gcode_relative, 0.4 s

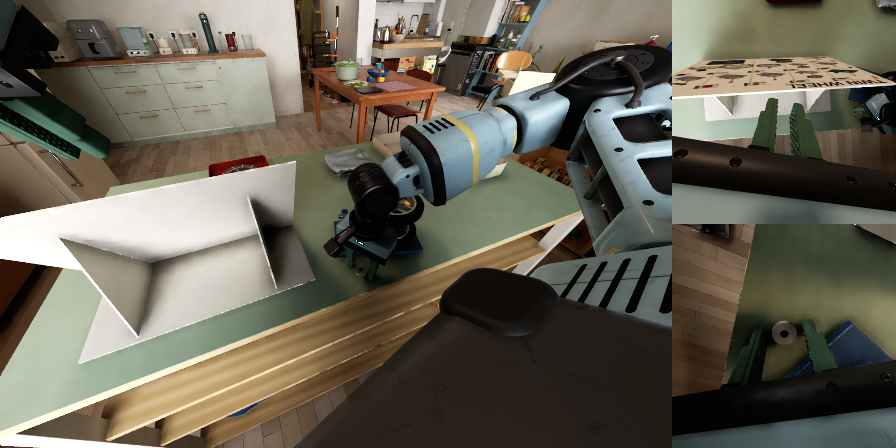R 410 -273 13, 0 1 -100, 95 33 0, 40. L 507 25 343, 46 -25 -85, -48 -87 0, 15. Base. Camera 202 -49 430, 59 -43 -68, -59 -81 0

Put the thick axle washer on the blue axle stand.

T1 G91 G1 X0.2 Y-0.1 Z-1.0 A-0.1 B0.0 C0.5 S0.4
